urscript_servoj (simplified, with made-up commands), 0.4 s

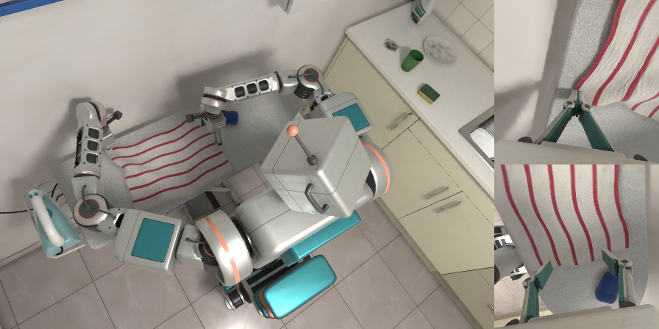R joints 98 2 -97 83 -114 102 -41, 504 54 953, 0 0 -100, 100 0 0, 111. L joints 82 47 -80 71 -133 110 -94, 639 432 897, -1 0 -100, -99 -15 1, 0. Torso joints 288. Camera -42 426 2141, 28 -34 -90, -50 -85 17
right: servoj([1.7163, 0.0366, -1.6861, 1.4544, -1.9935, 1.7811, -0.7220])
right: rq_move(58)
left: servoj([1.4244, 0.8277, -1.4033, 1.2424, -2.3127, 1.9247, -1.6374])
left: rq_move(255)
set_torso([0.288])

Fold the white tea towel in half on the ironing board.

right: servoj([1.7164, 0.0361, -1.6859, 1.4531, -1.9929, 1.7815, -0.7229])
left: servoj([1.5035, 0.8955, -1.4285, 1.3821, -2.3049, 2.0022, -1.6833])
left: rq_move(167)
